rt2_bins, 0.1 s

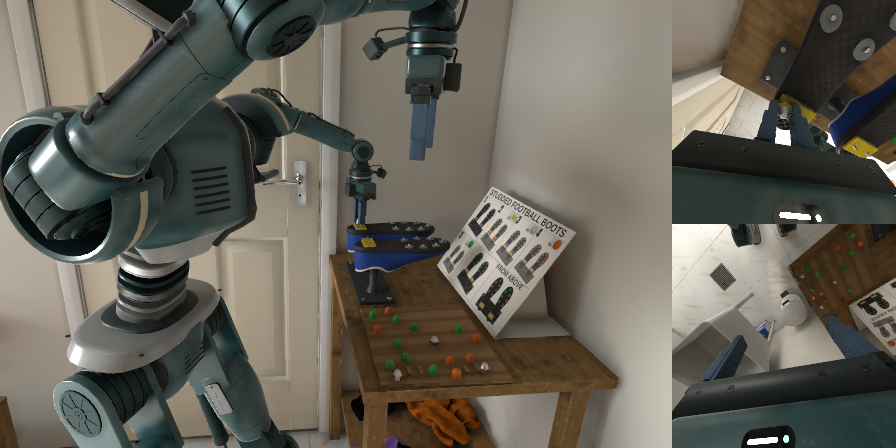R 413 52 487, 0 0 -100, 0 100 0, 110. L 191 638 169, 1 0 -100, 66 -75 1, 17. Base. Camera 475 -613 583, -26 91 -32, 96 28 2

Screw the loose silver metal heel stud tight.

0 128 128 128 128 128 128 0 127 128 128 128 128 127 181 128 128 128
